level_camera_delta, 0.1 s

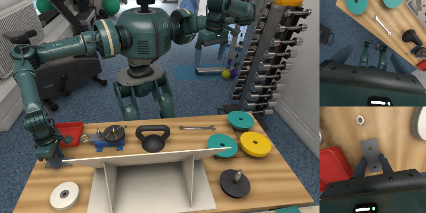R -397 642 447, 1 100 -1, 10 -1 -99, 39. L 201 343 720, 0 100 0, -87 0 -49, 110. Base. Camera 655, 0 63 77, 100 0 0

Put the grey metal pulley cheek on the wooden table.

R500501501500500500514 L500500500 B500500500
